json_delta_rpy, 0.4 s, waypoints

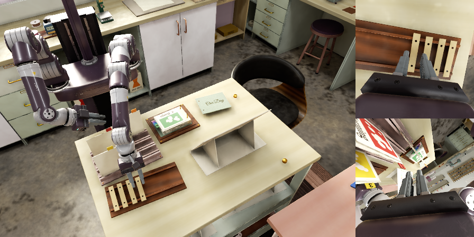R 438 -43 228, -10 78 -62, -90 19 38, 13. L 681 6 62, 37 -1 -93, -7 -100 -1, 30. Base. Camera 1259 -17 1011, -64 25 -73, 41 91 -6

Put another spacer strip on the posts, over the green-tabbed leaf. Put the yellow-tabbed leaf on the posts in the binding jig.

{"right": {"position": {"x": 88.3, "y": -50.8, "z": 7.4}, "rotation": {"roll": -19.6, "pitch": -15.4, "yaw": 16.8}}, "left": {"position": {"x": 1.0, "y": 1.2, "z": -1.9}, "rotation": {"roll": -0.3, "pitch": -0.2, "yaw": 0.2}}, "base": {"forward": 0.0, "left": 0.1, "turn_left": 0.0}}
